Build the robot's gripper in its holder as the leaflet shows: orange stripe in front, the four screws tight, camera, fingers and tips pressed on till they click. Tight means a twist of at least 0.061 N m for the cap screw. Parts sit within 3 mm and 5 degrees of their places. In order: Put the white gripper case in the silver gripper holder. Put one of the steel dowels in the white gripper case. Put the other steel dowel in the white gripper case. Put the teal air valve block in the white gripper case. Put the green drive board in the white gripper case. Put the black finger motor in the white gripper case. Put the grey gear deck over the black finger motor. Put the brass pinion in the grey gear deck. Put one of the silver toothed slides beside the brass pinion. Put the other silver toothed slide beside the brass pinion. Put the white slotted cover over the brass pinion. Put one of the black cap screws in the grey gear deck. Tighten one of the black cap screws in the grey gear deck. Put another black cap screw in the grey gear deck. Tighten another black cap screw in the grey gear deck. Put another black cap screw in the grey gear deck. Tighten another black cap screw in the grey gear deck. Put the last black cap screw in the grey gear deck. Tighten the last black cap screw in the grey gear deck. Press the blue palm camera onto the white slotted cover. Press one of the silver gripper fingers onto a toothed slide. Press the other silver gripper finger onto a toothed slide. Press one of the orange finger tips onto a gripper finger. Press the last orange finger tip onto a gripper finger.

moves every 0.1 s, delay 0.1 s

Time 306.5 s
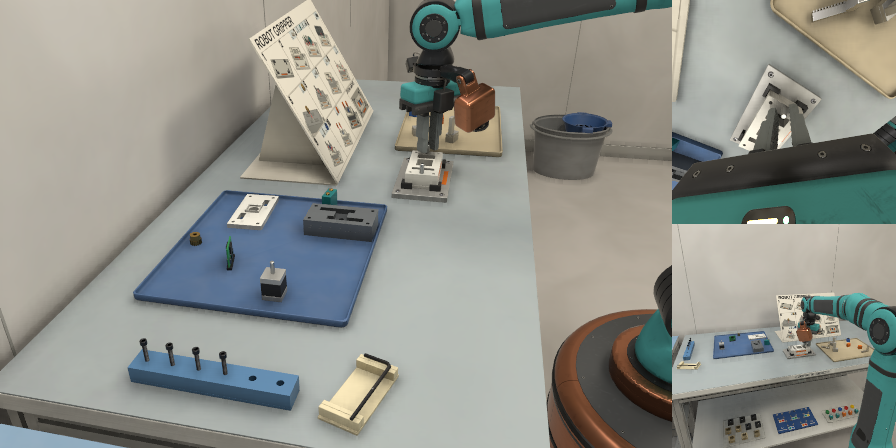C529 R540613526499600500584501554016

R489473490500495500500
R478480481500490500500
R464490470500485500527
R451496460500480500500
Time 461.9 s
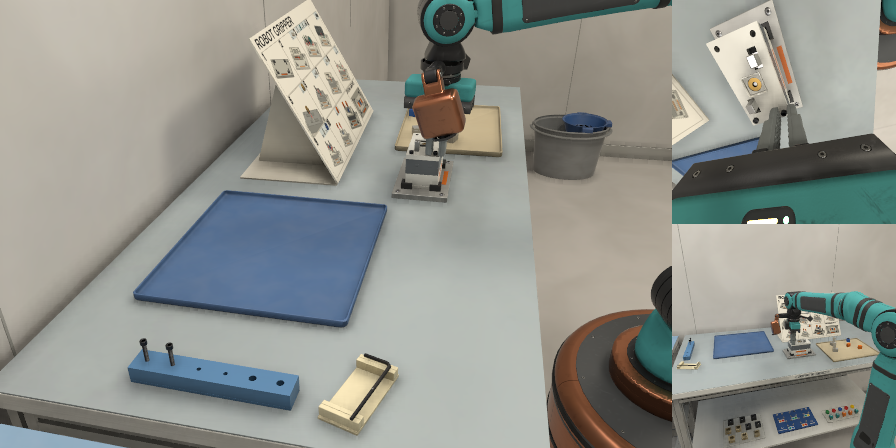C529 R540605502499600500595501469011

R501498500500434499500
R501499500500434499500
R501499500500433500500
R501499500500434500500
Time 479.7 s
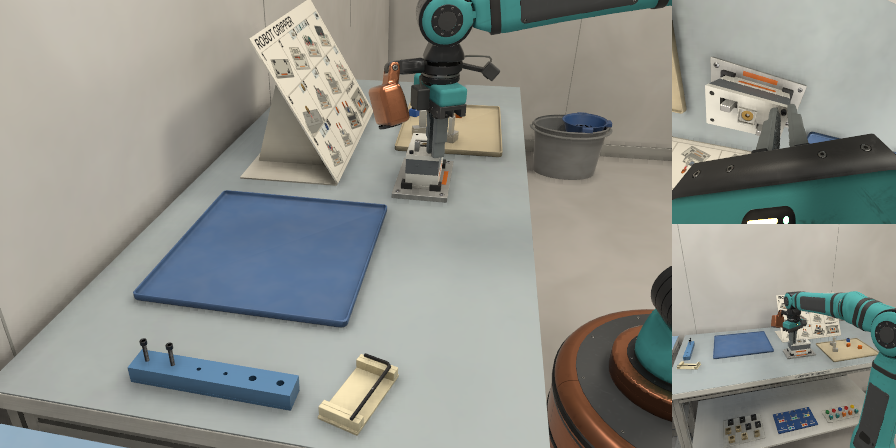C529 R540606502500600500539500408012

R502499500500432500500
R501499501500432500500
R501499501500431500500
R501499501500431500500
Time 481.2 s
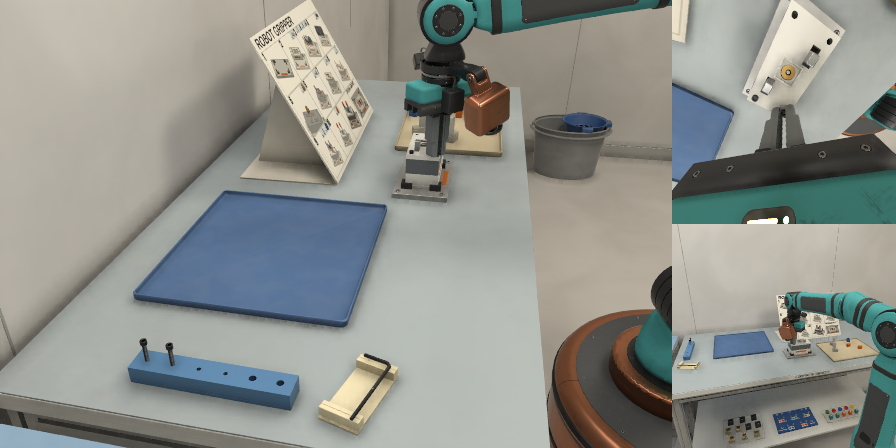C529 R540606502500600500586500551007

R501499500500547500500
R501499500500564500500
R501499500500565500500
R501499500500553500500
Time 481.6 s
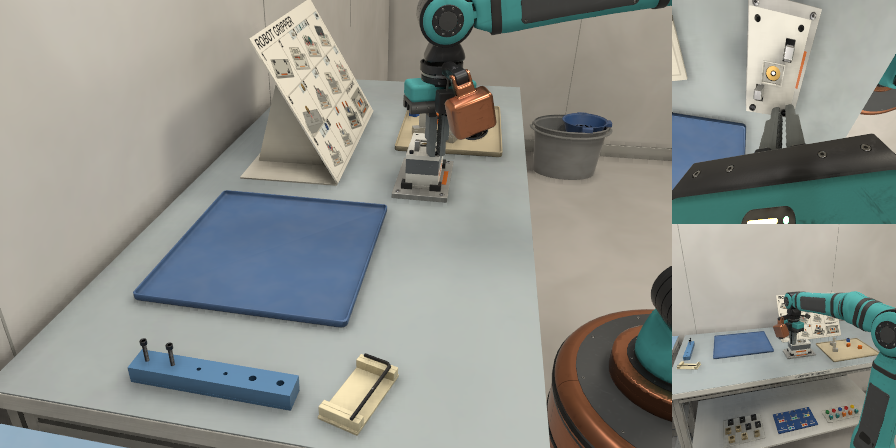C529 R540606502500600500598500520007

R501499500500489500500
hold
hold
hold
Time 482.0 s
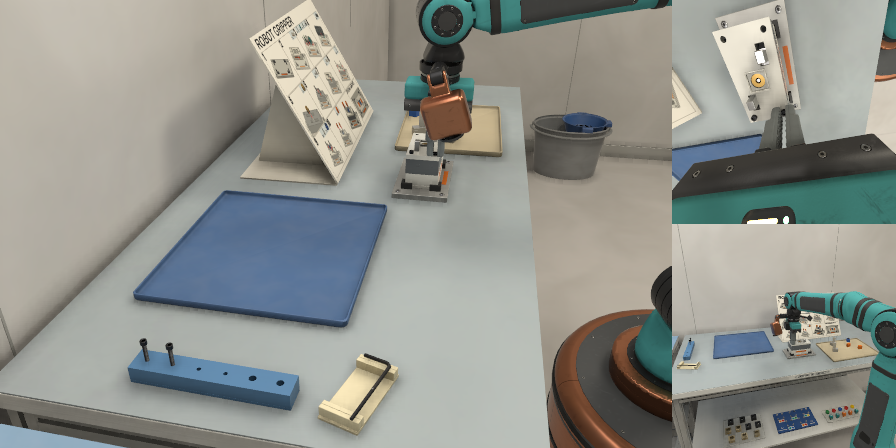C529 R540606502500600500599500488007

hold
R501499500500522500500
R501499500500544500500
R501499500500562500500
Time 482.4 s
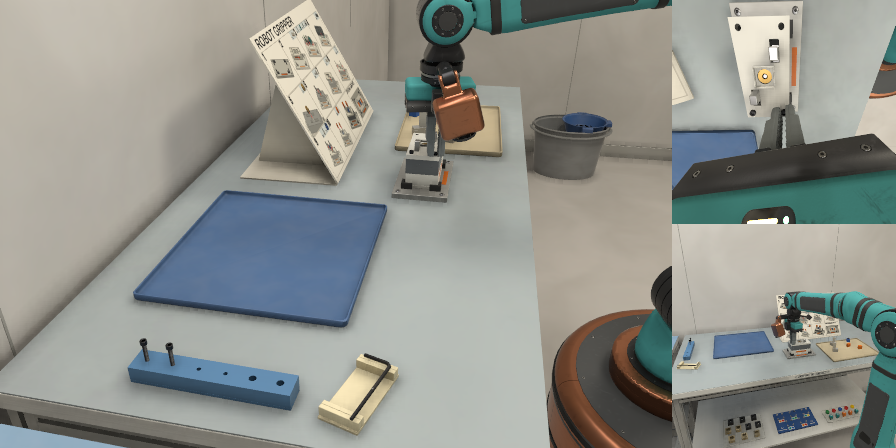C529 R540606502500600500600500495007

R501499500500565501500
R501499500500566501500
R501499500500566501500
R502499500500556500500
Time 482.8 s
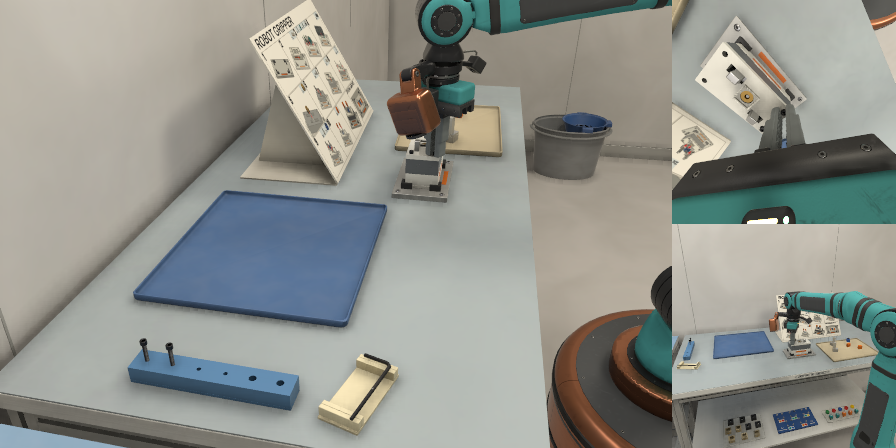C529 R540606502500600500568500427007

R502499500500535500500
hold
hold
R501499500
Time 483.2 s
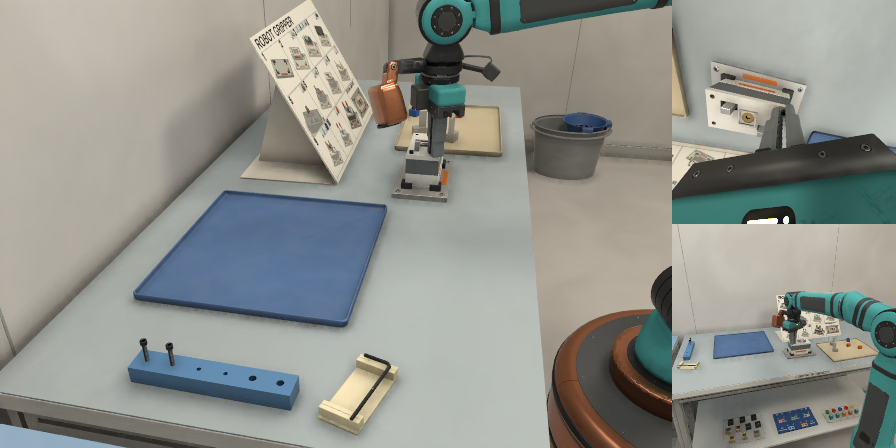C529 R540606502500600500524500403007

hold
R501499500500500500514
R501499500500500500505
hold
hold
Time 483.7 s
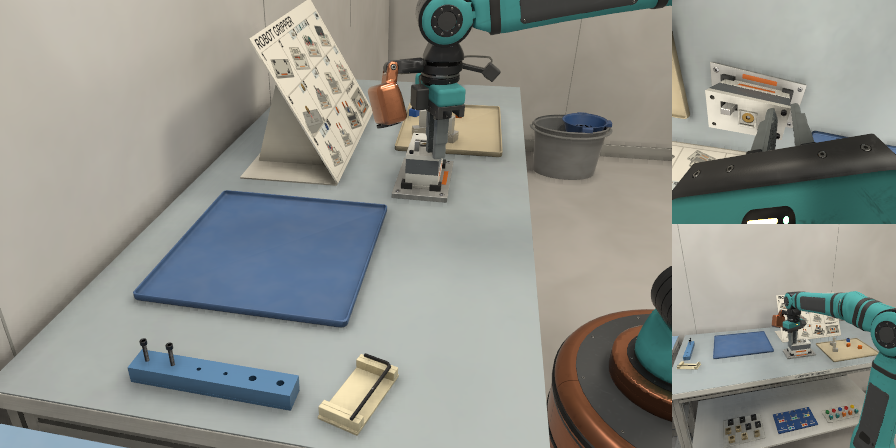C529 R540606502500600500524500403015

R501496500
R501490500
R499484497500498500500
R495479492500494500500
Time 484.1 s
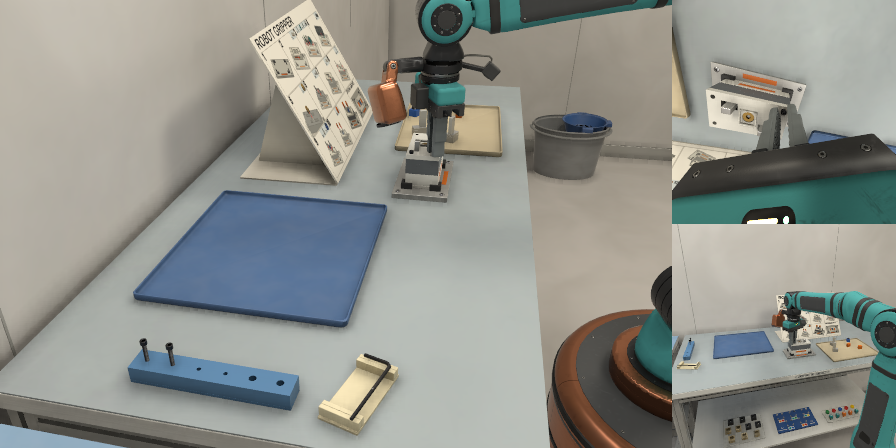C529 R540605502501600500524500403012

R487480482500487500518
R477486470501478499500
R467493457501469498500
R459498448501462498500
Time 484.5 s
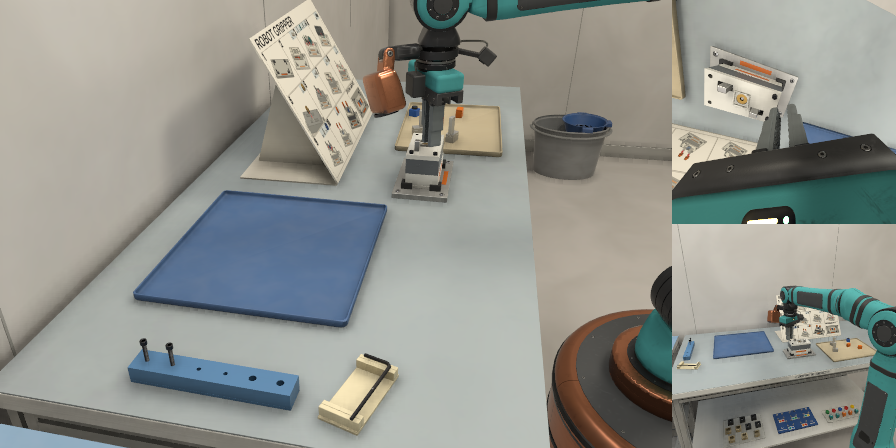C529 R536598497501600500537500407012

R454499442501458498500
R452499439501456498500
R452499438502455498500
R452499438502455499500
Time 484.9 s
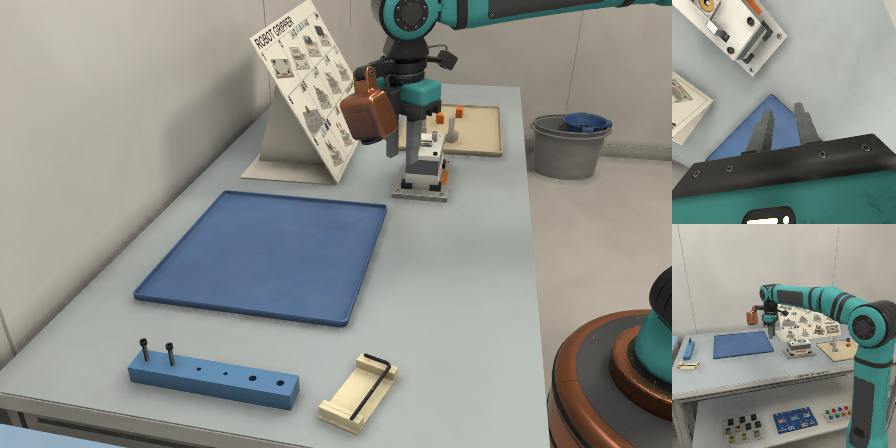C529 R521598477503600504576500435030

R452499439502455499500
R451499439502455500500
R450499439502455500500
R450499439502455500500
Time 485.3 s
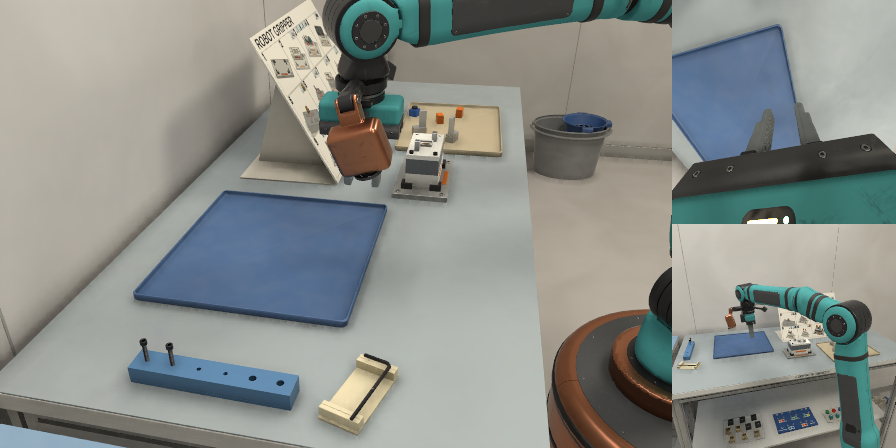C529 R505598455501600508599500485030

R451499439502455500500
R451499439502455501500
R451499438502455502500
R450498438502455502500
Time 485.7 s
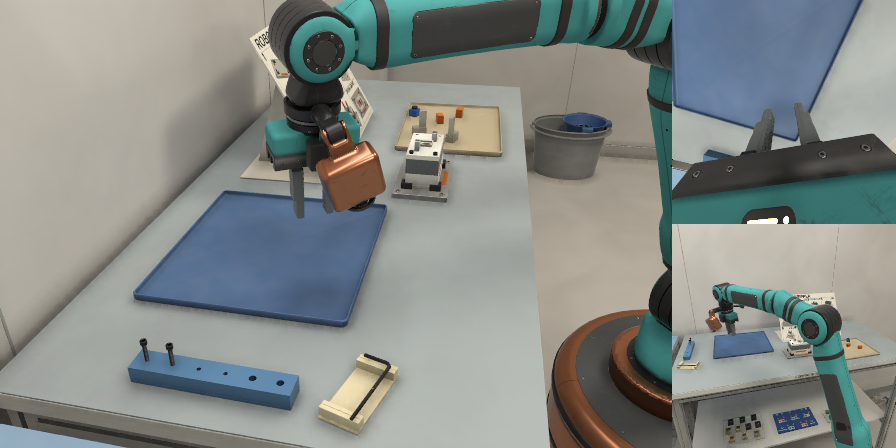C529 R488598432496599510592499539030

R450499438502455502500
R450499438501455502500
R451500438501456503500
R451503439501457503500
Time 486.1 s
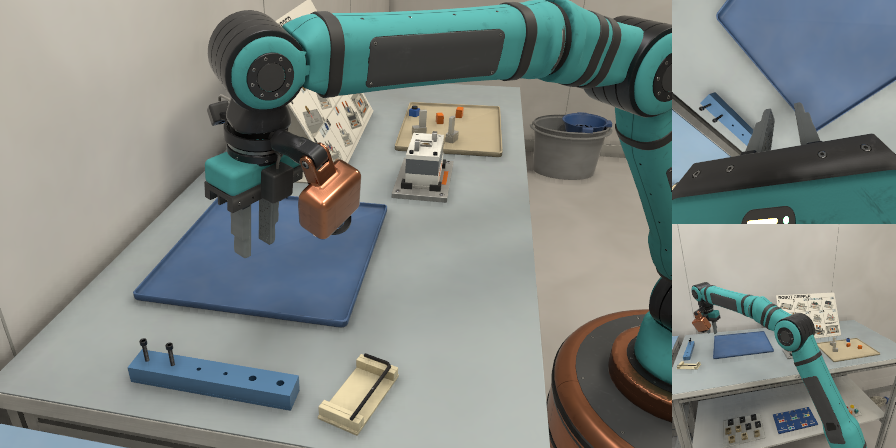C529 R471598410489599508558499582030

R455510444501460503500
R462519453500466502500
R473523466500475502500
R485519480499485502500
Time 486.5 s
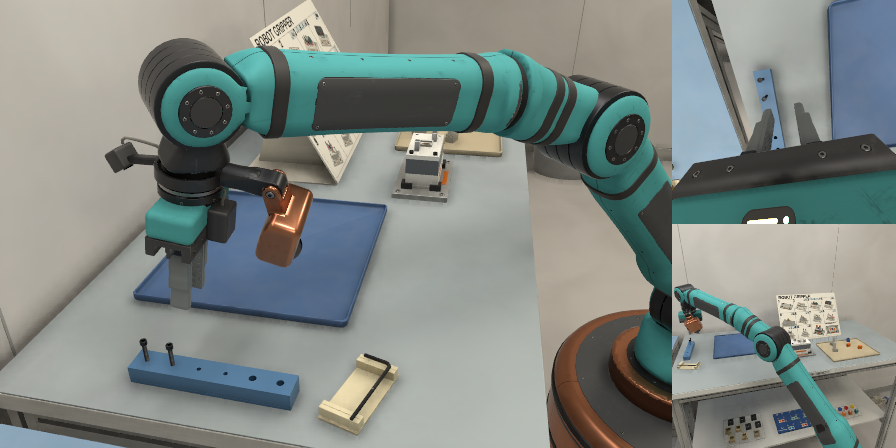C529 R457601391484599504517499599030

R494512490499492501500
R498505497
hold
hold
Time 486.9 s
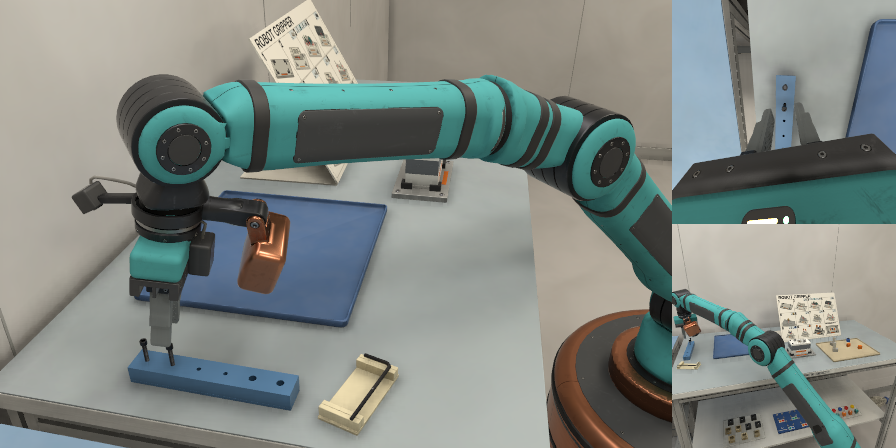C529 R451607383483599500497500600030

hold
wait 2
R502498501
hold
hold
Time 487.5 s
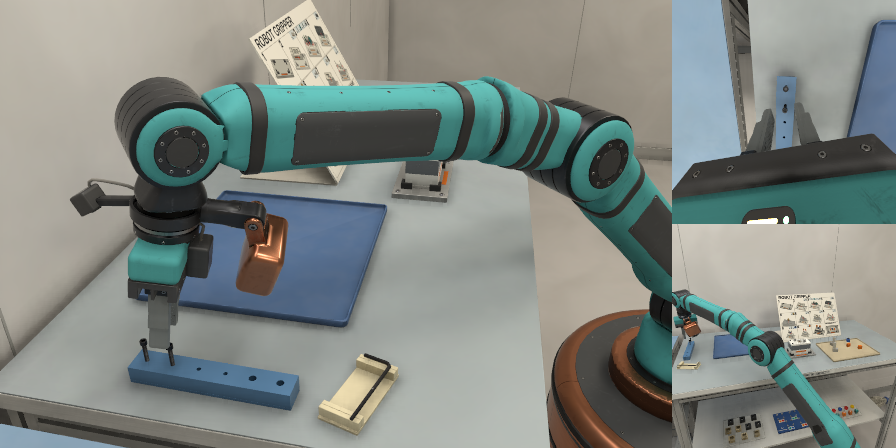C529 R451608383483599500498500600030

hold
R503500500
R504502500
R504506499501500501500
R503509500
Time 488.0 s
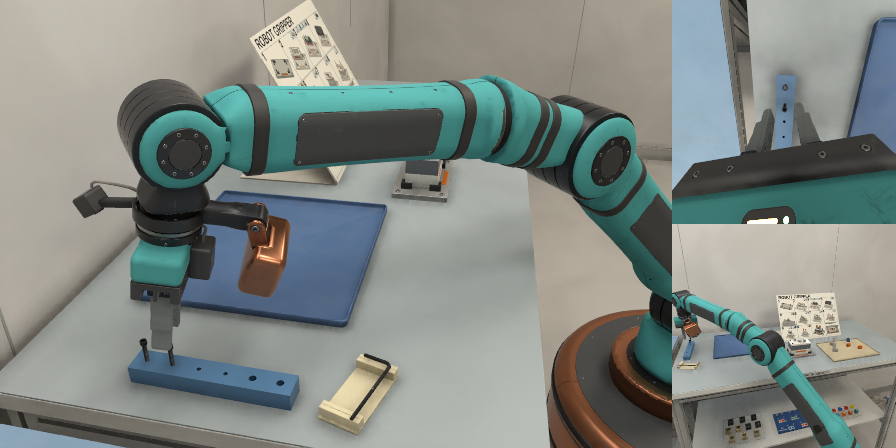C529 R452608383483599500498500600030

R502510500
R501507501
hold
R501500500500500500470
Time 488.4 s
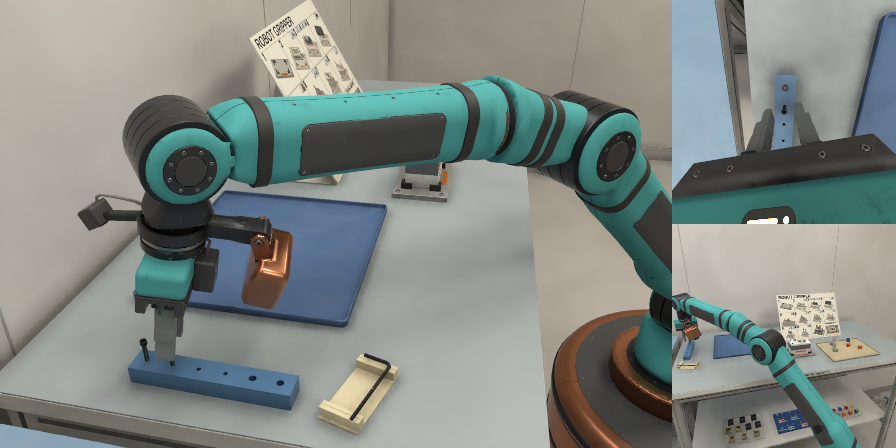C529 R452612383482598500498499600030

hold
hold
hold
hold
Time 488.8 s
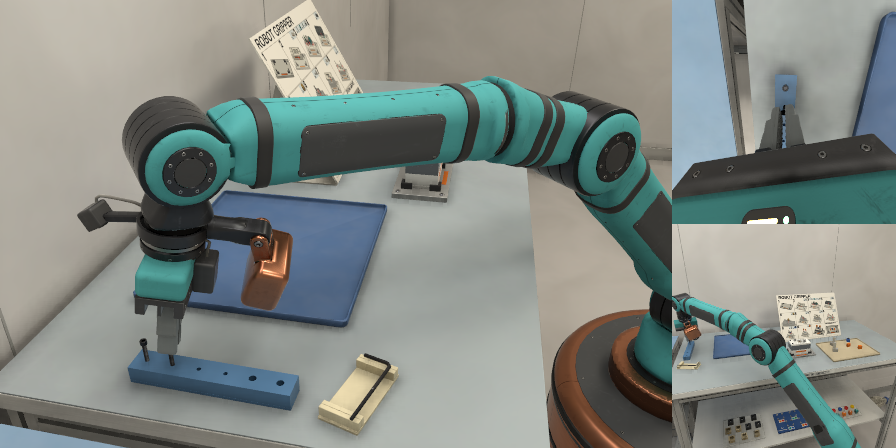C529 R452612383482598501498499600006

hold
R502493501
R502485501
R502470501
R502458500
R502450501
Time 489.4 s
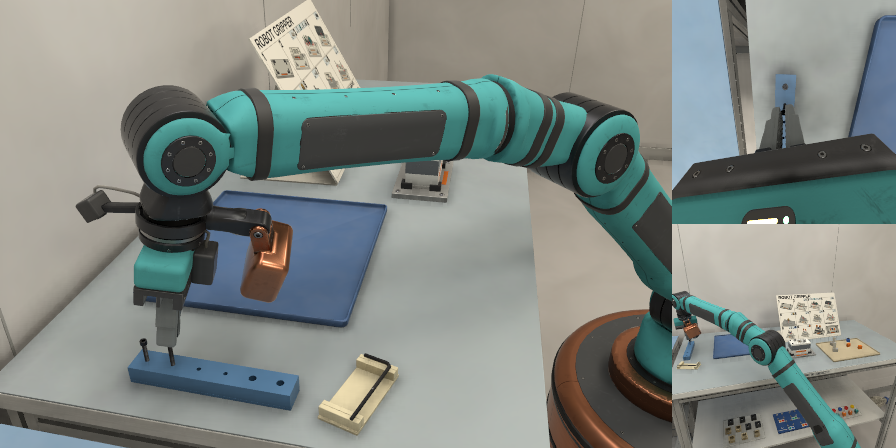C529 R452608383482598500498499600006

R504449505
R511458515500501500500
R518470527500502500500
R527482540500504500500
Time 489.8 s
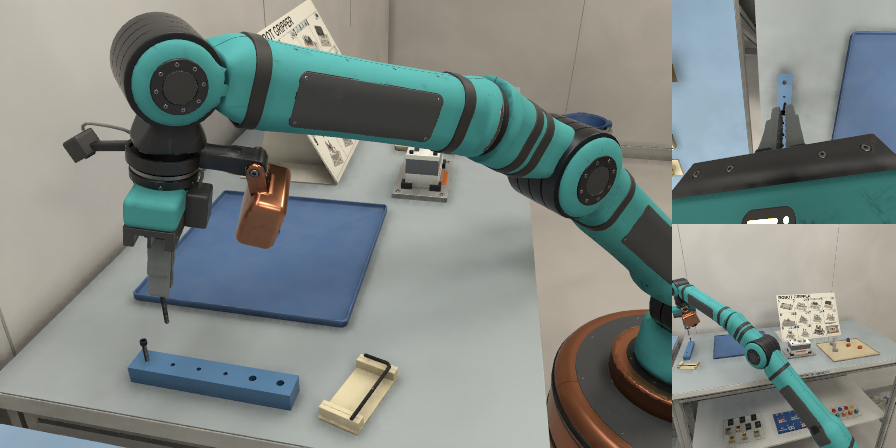C529 R452592384482598500498499600006

R532490548499504500500
R536496555500505500500
R540498562500506500500
R544498568500506500500
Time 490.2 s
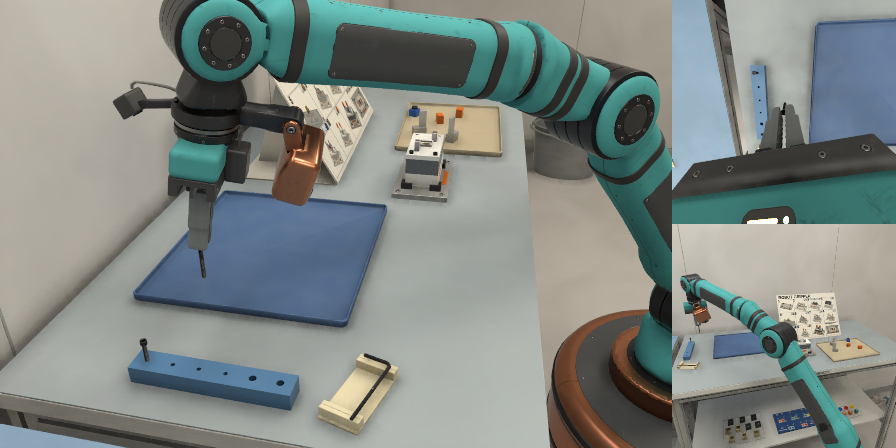C529 R462588400482598501503500600006

R546497572500507500500
R547497572500506500500
R547498571501507500500
R546498571501507500500
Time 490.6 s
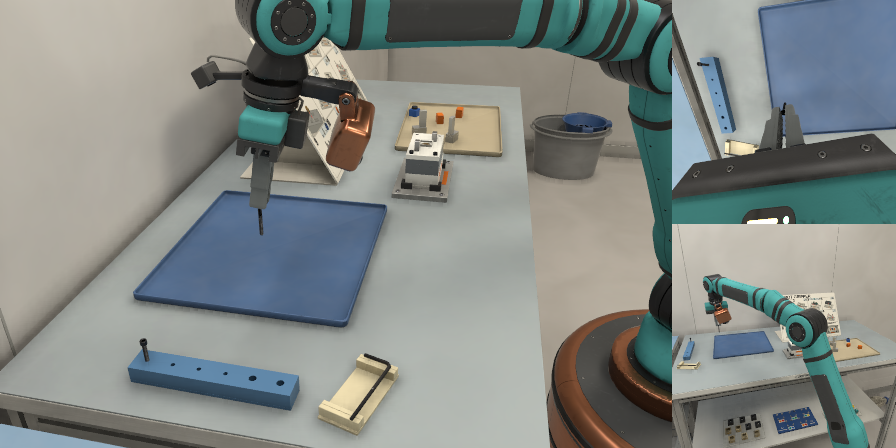C529 R476588425482598502510500599006

R546498571501507500500
R546498571500506500500
R546498572500506500500
R547497572500507499500
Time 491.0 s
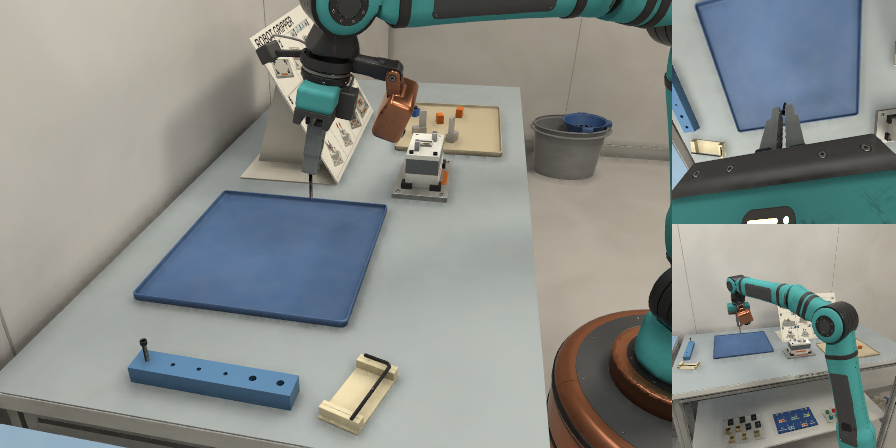C529 R491588450482598503518500598006

R546497572501507499500
R546498571501507499500
R546498571501507500500
R546498571501507500500
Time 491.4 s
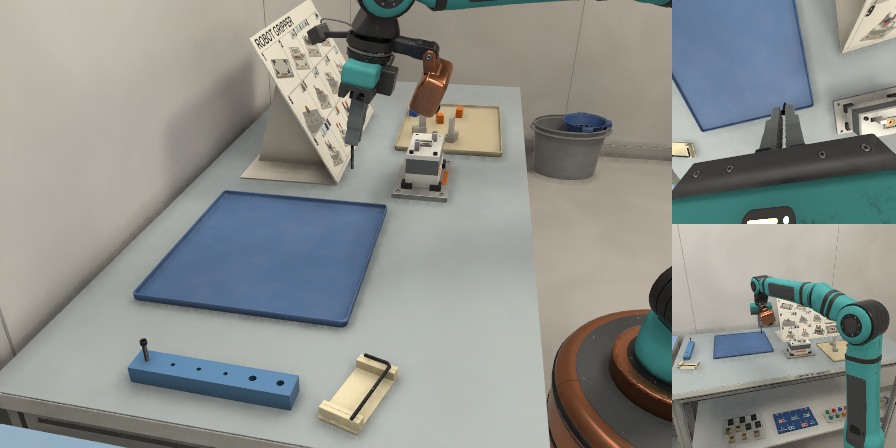C529 R505588476483598504526500597006

R546498572501507500500
R545498572500506500500
R545498571500506500500
R542497566501506500500
